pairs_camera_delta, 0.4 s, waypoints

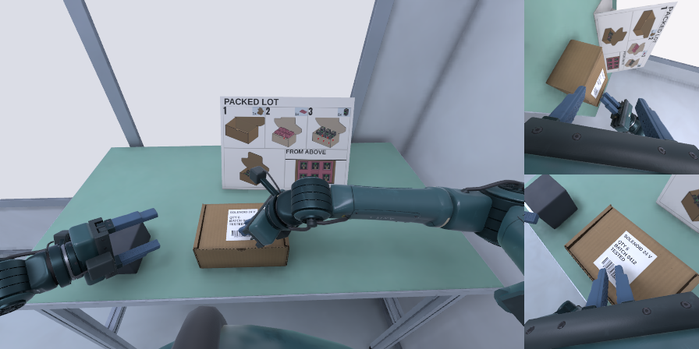R -34 120 533, -54 38 75, 51 -56 65, 13. L -225 115 476, 74 -24 63, 18 -83 -53, 80. Base. Camera 572, 0 -75 -67

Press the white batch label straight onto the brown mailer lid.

R: position x=+68 y=-37 z=-31 rotation rx=+0.2 ry=+0.0 rz=+0.1 grip=+58 | L: position x=+0 y=+0 z=+0 | base forward=+0 left=+0 turn_left=+0.0
